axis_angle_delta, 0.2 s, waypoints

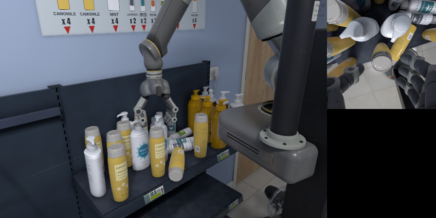R 426 253 252, 0 0 -100, -13 -99 0, 76, tips 0 -51 176, 30 48 178, 0 49 178, -30 48 178. Base. Camera -368 568 601, 86 -38 -33, -41 -91 -3

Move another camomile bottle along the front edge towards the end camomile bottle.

position: 0.0 0.0 -0.8; rotation: -0.54 -0.36 0.76 0.1; gripper: 7.6; thumb: 0.0 -0.1 0.0; index: 0.0 0.0 0.0; middle: 0.0 0.0 0.0; ring: 0.0 0.0 0.0
